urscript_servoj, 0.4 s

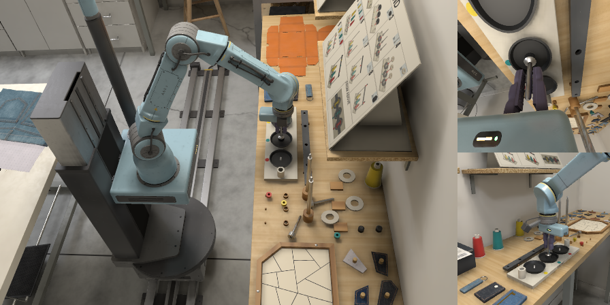R joints -21 24 -22 104 -7 63 74, 533 38 72, 0 0 -100, 99 -11 0, 14. Torso joints 405. Base. Camera 535 -960 1169, -13 63 -77, 99 8 -10
servoj([-0.3685, 0.4168, -0.3806, 1.8140, -0.1144, 1.1077, 1.2892])
rq_move(207)
set_torso([0.405])
set_base([0.000, 0.000, 0.0000])

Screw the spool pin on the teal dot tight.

servoj([-0.2139, 0.3940, -0.1586, 1.8212, -0.2201, 1.0902, 0.4943])
